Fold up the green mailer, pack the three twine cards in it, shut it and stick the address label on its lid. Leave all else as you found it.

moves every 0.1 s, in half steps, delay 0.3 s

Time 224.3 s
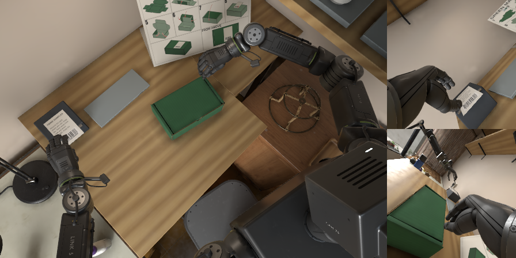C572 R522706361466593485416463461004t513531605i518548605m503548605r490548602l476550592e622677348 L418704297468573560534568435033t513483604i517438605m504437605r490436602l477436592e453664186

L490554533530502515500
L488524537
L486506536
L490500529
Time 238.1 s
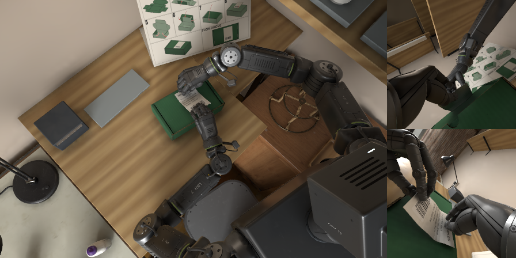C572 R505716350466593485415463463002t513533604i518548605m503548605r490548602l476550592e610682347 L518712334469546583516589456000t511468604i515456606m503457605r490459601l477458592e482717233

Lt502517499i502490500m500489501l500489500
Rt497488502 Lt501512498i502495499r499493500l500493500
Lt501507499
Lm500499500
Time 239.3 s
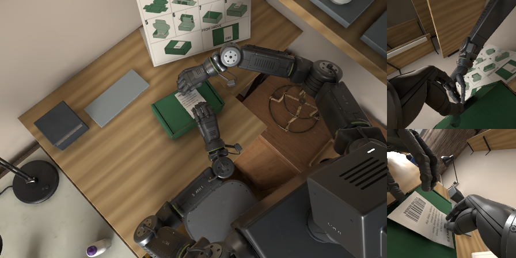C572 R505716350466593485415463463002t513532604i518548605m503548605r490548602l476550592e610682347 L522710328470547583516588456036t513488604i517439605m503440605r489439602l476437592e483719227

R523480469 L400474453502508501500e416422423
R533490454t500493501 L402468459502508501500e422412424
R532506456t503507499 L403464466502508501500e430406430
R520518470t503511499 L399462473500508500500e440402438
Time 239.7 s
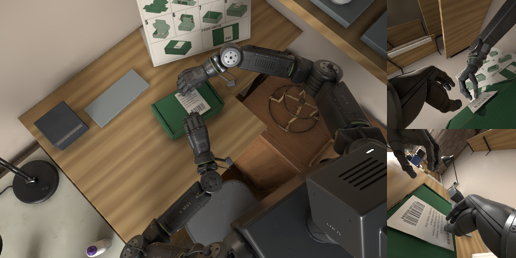C572 R505715349466593485415463463009t510525605i518548605m503548605r490548602l476550592e610682347 L511705319475547584514588455030t512482604i517439605m503440605r489439602l477437592e473712217

R509520487t503511498 L396462483500508500500e450402445
R502518496 L400464489500508500500
R501514498 L430474496
R502508496 L465486498
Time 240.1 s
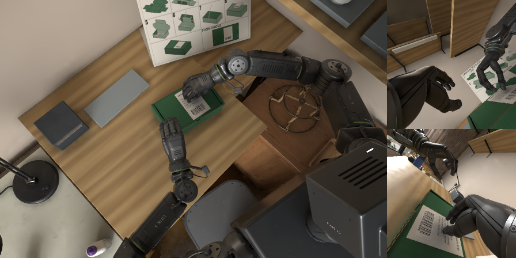C572 R510716342466593485415463463008t512527605i518548605m503548605r490548602l476550592e617682347 L491699313480547586511588454030t512482604i517439605m503440605r489439602l476437592e457692202

R505490491
R511476483t500496502
R521474468
R533486454e533484501 L504498497
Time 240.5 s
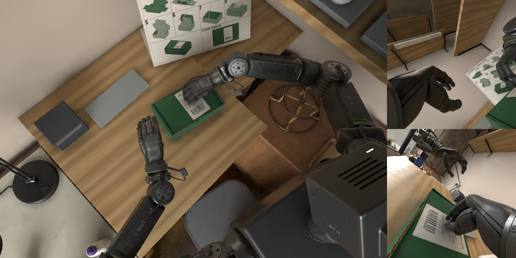C572 R510717342466593485415463463001t512534603i518548605m503548605r490548602l476550592e617682347 L480695312483547586509588454030t512482604i517439605m503440605r489439602l476437592e455684198

R531506457
R521518472t500501499 L504498497
R509522487
R503518495
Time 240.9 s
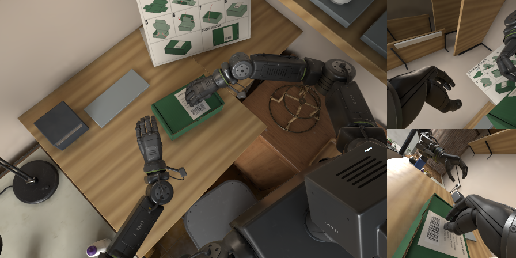C572 R514714336466593486415463463004t512530605i518548605m503548605r490548602l476550592e622680347 L480695312483547587510588454030t512482604i517439605m503440605r489439602l476437592e455684198

R501510498
R501506498t500499501
R501506498t500498501
Rt500496501
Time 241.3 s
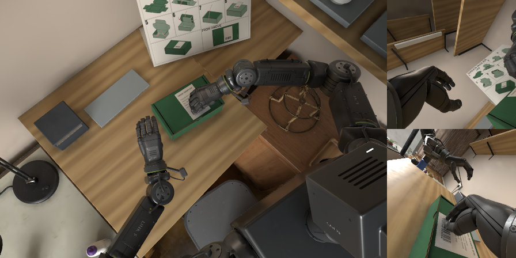C572 R516717334466593485415463463002t513533604i518548605m503548605r490548602l476550592e623681346 L480695312482547586510588454030t512482604i517439605m503440605r489439602l476437592e455684198

Rt500496501
Rt500495502
Rt500494502
R499502497t500490502i500503500m500503500r500504500l500503500
R499488497t500483502i500509500m500509500r500508500l501507500
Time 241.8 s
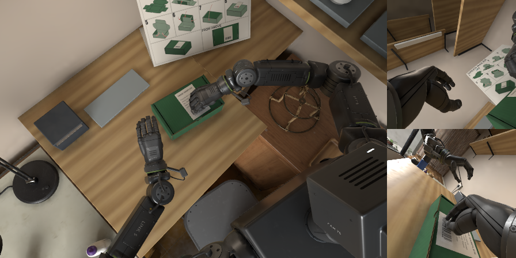C572 R516717334466593485415463463001t513534604i518548605m503548605r490548602l476550592e623681346 L480695312482547586509588454030t512482604i517439605m503440605r489439602l476437592e455684198

R499474497t501474501i500514500m500512500r500510500l499513500
R503474499504498493500t501472499i500513500m500512500r500512500l500512500
R503482499510496485500t500483498m500509500r500509500l500509500
R504494497514494478500t499500499m500505500
R501498498515494476500t499507500
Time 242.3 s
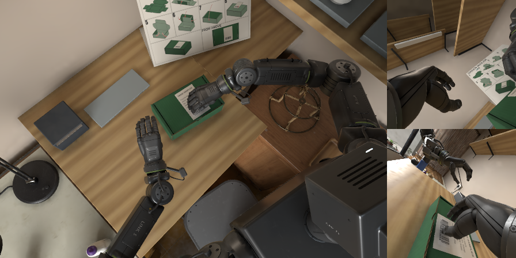C572 R515715334466593485415463463028t513516605i518558605m503557605r490556602l476559592e623680347 L480695312482547586510588454030t512482604i517439605m503440605r489439602l476437592e455684198

R501500498515494476500t500508501
R501500498515494476500
R502500496515494476500
R504500497515494476500t500501500
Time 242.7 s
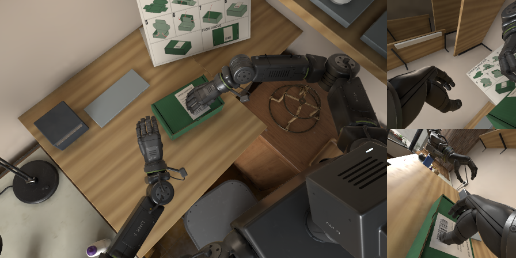C572 R516714334480598492412479457038t513512604i518563605m503564605r490564602l477565592e618675349 L480695312482547586510588454030t512482604i517439605m503440605r489439602l476437592e455684198

R504500497516494477500
R503502499514494478500
R501510498510496485500e473484504
R501518498
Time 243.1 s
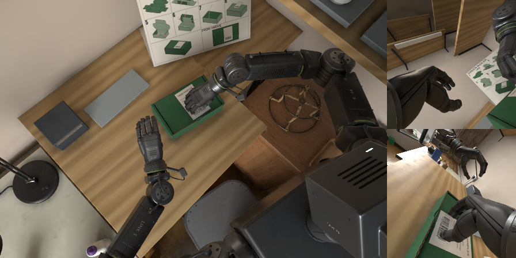C572 R517715334495600500412495453036t513515605i518563605m503564605r490564602l477565592e612671351 L480695312482547586510588454030t512482604i517439605m503440605r489439602l476437592e455684198

R504520497
R503516499
R503510499
hold
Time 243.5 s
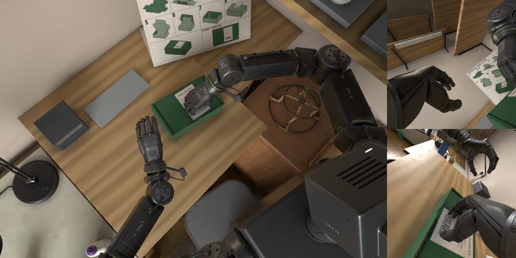C572 R517717334501600505413503451036t513515605i518563605m503564605r490564602l477565592e609669351 L480695312482547586510588454030t512482604i517439605m503440605r489439602l476437592e455684198

R501494503
R497482510
R483478529
R470486545
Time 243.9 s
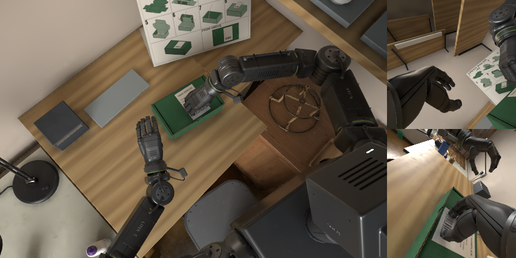C572 R517718334501600505413503451036t513515605i518563605m503563605r490564602l477565592e609670351 L480695312482547587509588454030t512482604i517439605m503440605r489439602l476437592e455684198

R472502542
R483514525
R495518509
R501516503
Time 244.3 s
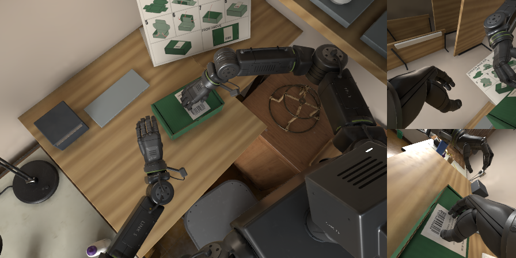C572 R513715341501600504413503451036t513515605i518564605m503564605r490564602l477565592e605669351 L480695312482547586510588454030t512482604i517439605m503440605r489439602l476437592e455684198

R503510499
hold
R501496503
R497484510
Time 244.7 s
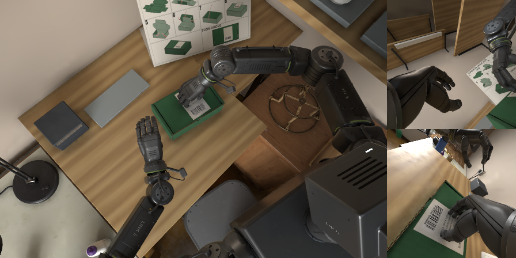C572 R511717342501600505413503451036t513515605i518563605m503563605r490564602l477565592e604671351 L480695312482547587509588454030t512482604i517439605m503440605r489439602l476437592e455684198

R482482531
R472486546
R475502539
R486512522e477500497
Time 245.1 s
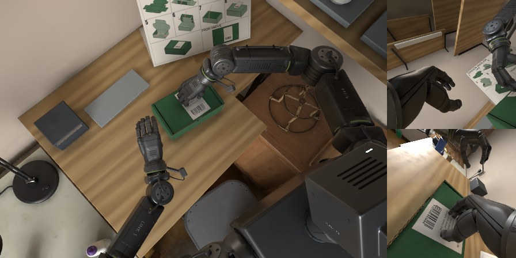C572 R511716343501600505413503451036t513515605i518564605m503564605r490564602l477565592e604670351 L480695312482547586510588454030t512482604i517439605m503440605r489439602l476437592e455684198

R496518507
R502514501
R503514499
R503512499
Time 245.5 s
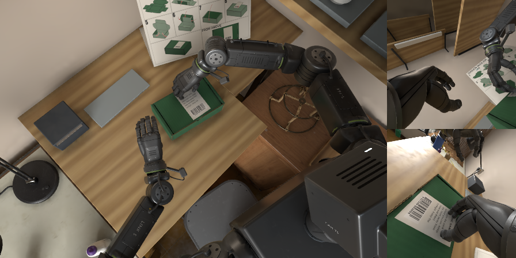C572 R507717349501600504413503451036t513515605i518564605m503564605r490564602l477565592e599670350 L480695312482547586510588454030t512482604i517439605m503440605r489439602l476437592e455684198

R501498503
R499486506i500501501
R499484506
hold
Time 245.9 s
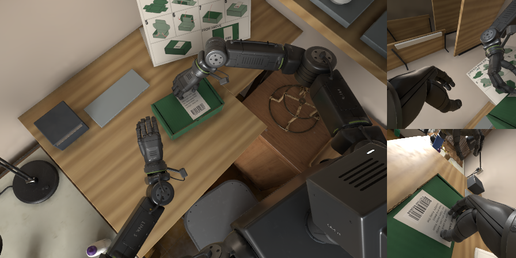C572 R507717349500600504413502451035t513515605i517563605m503563605r490564602l477565592e598670350 L480695312482547587509588454030t512482604i517439605m503440605r489439602l476437592e455684198

R504492497
hold
hold
R534468508499500502500
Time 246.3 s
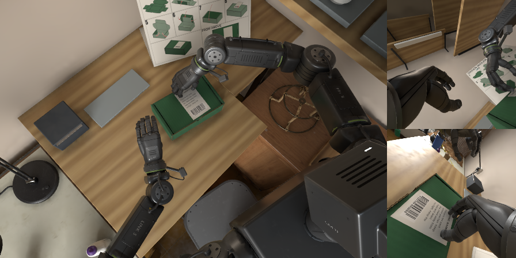C572 R506715350501600505413503451036t513515605i518564606m503564605r490564602l477565592e598669350 L480695312482547586510588454030t512482604i517439605m503440605r489439602l476437592e455684198

R567438519497500505500
R601420527490504515500
R617422531484506528500e635490499
R626432531478508534500
